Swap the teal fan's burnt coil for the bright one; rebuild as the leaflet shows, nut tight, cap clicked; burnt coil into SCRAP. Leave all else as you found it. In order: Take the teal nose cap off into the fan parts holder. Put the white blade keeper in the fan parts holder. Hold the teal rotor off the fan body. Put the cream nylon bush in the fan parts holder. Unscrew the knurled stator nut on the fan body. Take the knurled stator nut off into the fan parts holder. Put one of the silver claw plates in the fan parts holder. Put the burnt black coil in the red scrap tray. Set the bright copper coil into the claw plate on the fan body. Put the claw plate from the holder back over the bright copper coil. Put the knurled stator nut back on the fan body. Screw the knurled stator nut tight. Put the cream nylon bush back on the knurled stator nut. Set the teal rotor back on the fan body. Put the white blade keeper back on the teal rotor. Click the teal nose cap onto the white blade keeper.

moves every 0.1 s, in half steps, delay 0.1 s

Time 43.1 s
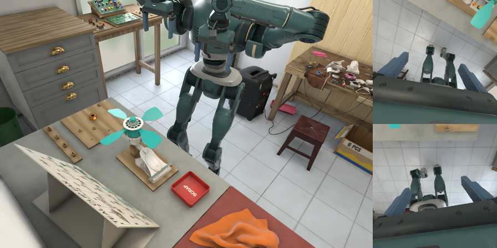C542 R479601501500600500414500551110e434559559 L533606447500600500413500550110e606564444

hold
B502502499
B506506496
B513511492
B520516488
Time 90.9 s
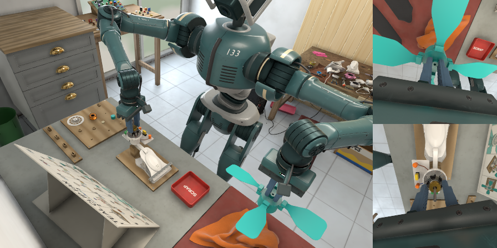C542 R461664423500600500440500420031e435585489 L567638335500600500426500567013e634595364

hold
hold
R500500500500500500469
hold
hold
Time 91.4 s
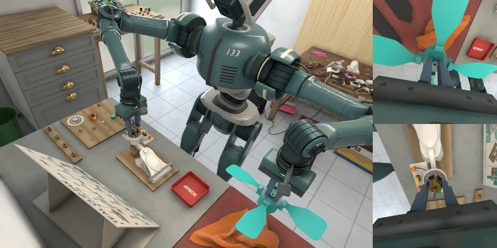C542 R461664423500600500436500423031e435585489 L567638335500600500426500567013e634595364

hold
R500500500500492500500
R500500500500452500500
R500500500500412500500e499502502
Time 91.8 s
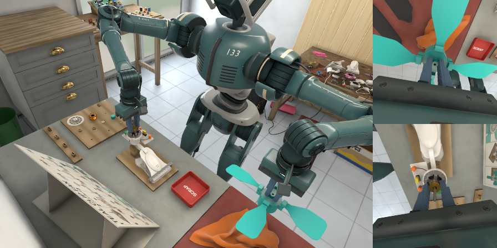C542 R461664423500600500438500422024e435585489 L567638335500600500426500567013e634595364

R500500500500392500500
R502500501500390500500
R502500501500388500500
R502500501500388500500e499504502
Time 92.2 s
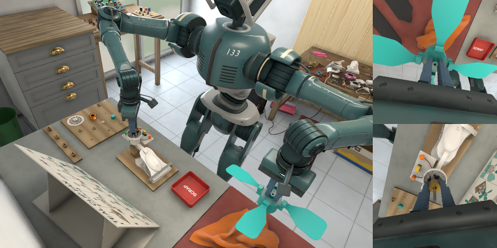C542 R461664423500600500516500401024e434588489 L567638335500600500426500567013e634595364

R502500501498388499500
R502500501497388500500
R502500501497388500500e499506502
R500500503498388499500
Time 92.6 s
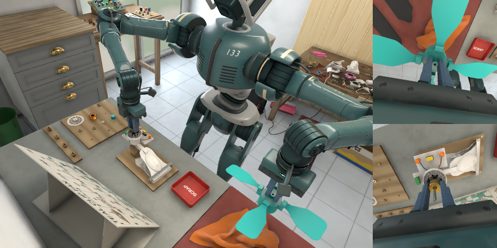C542 R461664423500600500584500446024e434589489 L567638335500600500426500567013e634595364

R500500503500390500500
R500500503500390500500
R500500503500388500500e500502500
R500500503500388500500
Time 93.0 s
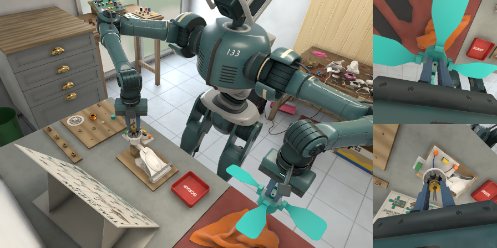C542 R461664423500600500597500526024e434590490 L567638335500600500426500567013e634595364

R500500503500388500500
R499500502498390499500
R499500502498388499500e500502500
R499500502499388502500
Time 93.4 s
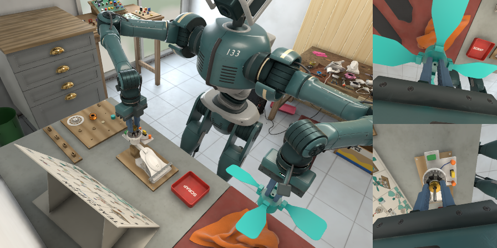C542 R461664423500600500545500589024e434591490 L567638335500600500426500567013e634595364

R499500502499390502500
R499500502500390500500
R499500502498388499500e500504500
R499500502497388500500
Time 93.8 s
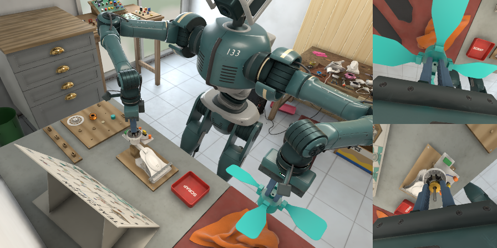C542 R461664423500600501475499597024e434592490 L567638335500600500426500567013e634595364

R500500500497388500500
R500500500498388499500
R500500500500388500500e500500500
R500500500498396499500
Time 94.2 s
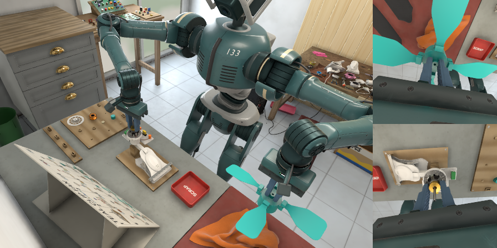C542 R461663423500600500411500546024e433593490 L567638335500600500426500567013e634595364

R500500500498434499500
hold
hold
hold
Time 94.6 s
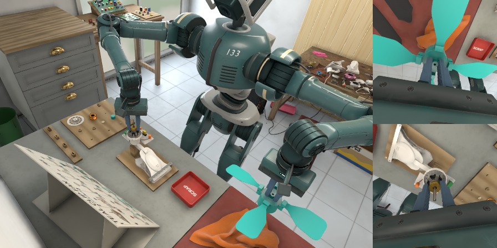C542 R461663423500600500400500498024e433593490 L567638335500600500426500567013e634595364

R500500500500500500510
R500500500500500500507
hold
hold
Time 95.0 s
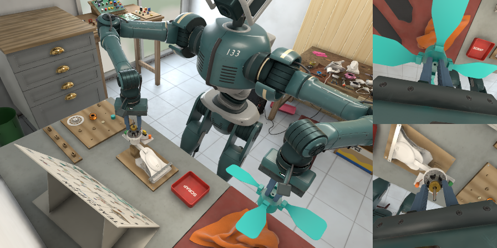C542 R461663423500600500400500498031e433593490 L567638335500600500426500567013e634595364

R500500500500526500500
R500500500500570500500
R500500500500600500500e501492498
R500500500500610500500
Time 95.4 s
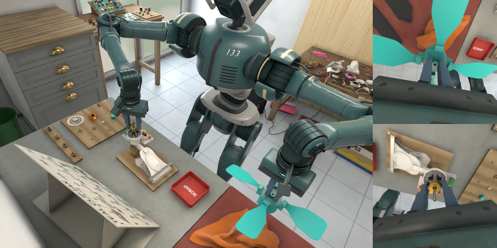C542 R461664423500600500405500531031e433593490 L567638335500600500426500567013e634595364

R500498500501610498500
R500500500501612498500
R500500500500612500500e503490497
R500500500500612500500
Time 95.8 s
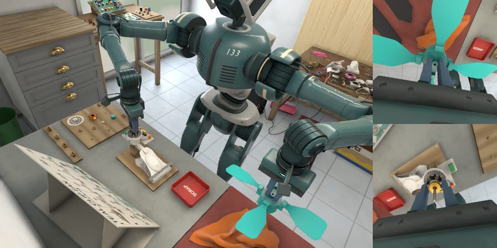C542 R461663423500600500469500595031e434592490 L567638335500600500426500567013e634595364

R500500500500610500500
R500500500501610498500
R502500501501610498500
R500500500500612500500e503492497
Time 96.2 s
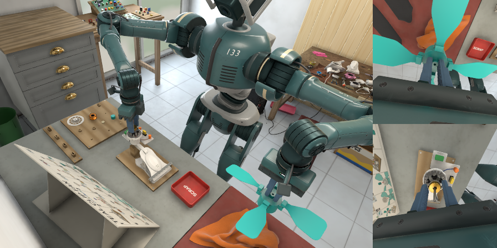C542 R461663423500600500549500587031e434591490 L567638335500600500426500567013e634595364

R500500500502612501500
R500500500501612498500
R500500500500612500500
R499500502500612500500e503492497
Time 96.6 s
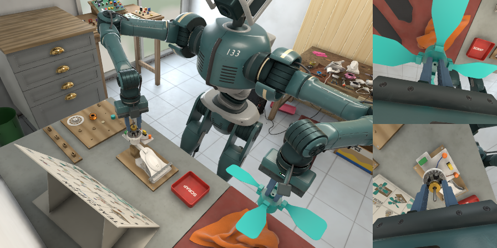C542 R461663423500600500595500532031e434590490 L567638335500600500426500567013e634595364

R500498500500610500500
R500500500501610498500
R500502500501612498500
R500500500502612501500e503488497
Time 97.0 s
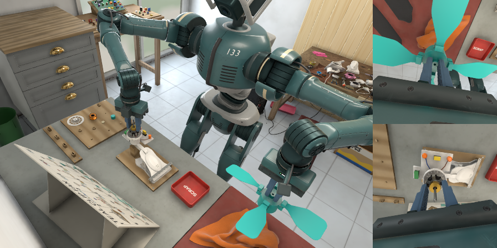C542 R461663423501600500588500452031e434589490 L567638335500600500426500567013e634595364

R500498500502612501500
R500500500501610498500
R500502500501612498500
R499500502500612500500e503488500
